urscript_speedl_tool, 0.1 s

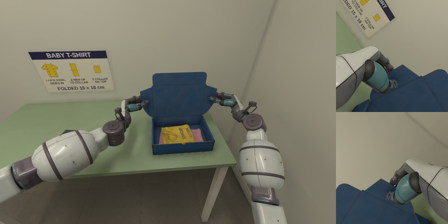R 254 397 710, -86 0 51, 51 0 86, 12, tips 22 42 153, 30 74 155, 5 74 155. L -127 401 679, 77 1 64, 64 0 -77, 12, tips 22 -42 153, 30 -75 155, 6 -74 154. Base. Head -5 35. Camera 1381, 0 57 82, 100 0 0

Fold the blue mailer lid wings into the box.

speedl(in_tool([0.000, -0.008, -0.005, -0.04, 0.00, 0.00]), a=5) # right
rq_move(243) # right
set_thumb([-0.001, 0.026, -0.005]) # right
set_index([0.000, -0.016, -0.005]) # right
set_middle([0.000, -0.011, -0.005]) # right
speedl(in_tool([0.000, 0.010, -0.003, 0.04, 0.00, 0.00]), a=5) # left
rq_move(236) # left
set_thumb([-0.002, -0.027, 0.000]) # left
set_index([0.000, 0.021, 0.001]) # left
set_middle([0.000, 0.029, 0.000]) # left
set_base([0.000, 0.000, 0.00])
set_head([0.00, 0.00])
